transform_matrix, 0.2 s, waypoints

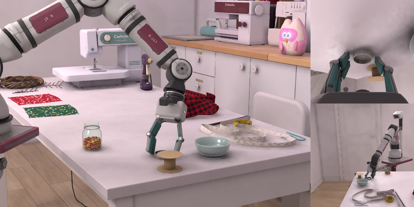R 433 -520 24, -50 5 -86, -8 -100 -1, 69. Camera -965 -936 472, 93 29 -21, 30 -95 0
matrix: 0.860 -0.085 -0.503 0.433 -0.069 -0.996 0.049 -0.520 -0.505 -0.008 -0.863 0.024; gripper: 0.069

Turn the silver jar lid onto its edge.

matrix: 0.868 -0.080 -0.490 0.433 -0.072 -0.997 0.034 -0.520 -0.491 0.005 -0.871 0.025
